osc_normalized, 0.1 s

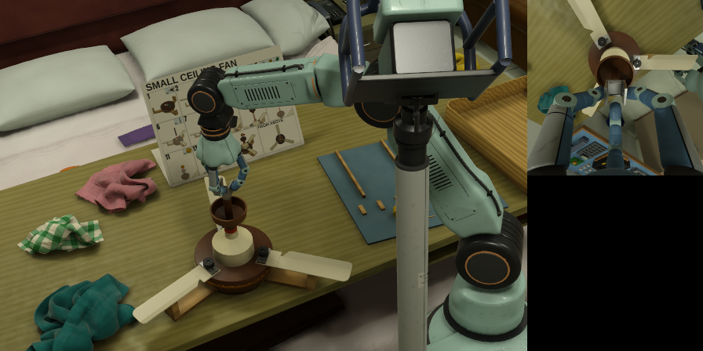R 388 385 284, 0 -1 -100, -95 -31 0, 22, tips 0 -22 147, 19 12 146, -10 6 142. Base. Camera -707 728 1290, 70 -28 -65, -42 -91 -6

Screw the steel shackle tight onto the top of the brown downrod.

[-0.003, -0.003, 0.000, -0.001, 0.006, 0.066, 0.91, 0.000, 0.000, 0.000, 0.000, 0.000, 0.000, 0.000, 0.000, 0.000, 0.000, 0.000, 0.000]
